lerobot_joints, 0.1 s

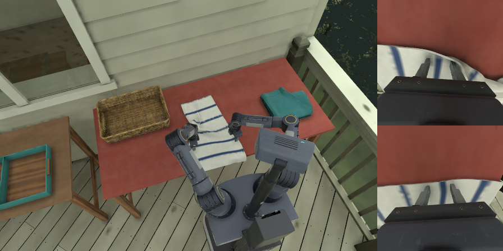R joints 33 84 64 91 -95 81 -40, 505 -122 817, -1 0 -100, -99 -16 1, 51. L joints 5 59 8 87 -44 42 -56, 527 172 818, 0 1 -100, 100 0 0, 50. Torso joints 570. Base. Camera -277 321 2403, 52 -9 -85, -27 -96 -7
{"right_j1.pos": 32.7, "right_j2.pos": 84.0, "right_j3.pos": 63.7, "right_j4.pos": 90.5, "right_j5.pos": -95.0, "right_j6.pos": 80.9, "right_j7.pos": -40.4, "right_grip.pos": 46, "left_j1.pos": 5.3, "left_j2.pos": 59.3, "left_j3.pos": 8.3, "left_j4.pos": 87.0, "left_j5.pos": -43.6, "left_j6.pos": 42.2, "left_j7.pos": -56.2, "left_grip.pos": 46, "t1.pos": 569.9, "forward.pos": 0.0, "left.pos": 0.0, "turn_left.pos": 0.0}

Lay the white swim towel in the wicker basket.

{"right_j1.pos": 32.8, "right_j2.pos": 84.1, "right_j3.pos": 63.6, "right_j4.pos": 90.4, "right_j5.pos": -95.0, "right_j6.pos": 80.8, "right_j7.pos": -40.6, "right_grip.pos": 46, "left_j1.pos": 5.4, "left_j2.pos": 59.6, "left_j3.pos": 8.1, "left_j4.pos": 86.8, "left_j5.pos": -43.7, "left_j6.pos": 42.0, "left_j7.pos": -56.2, "left_grip.pos": 46, "t1.pos": 569.8, "forward.pos": -0.1, "left.pos": 0.1, "turn_left.pos": 0.0}
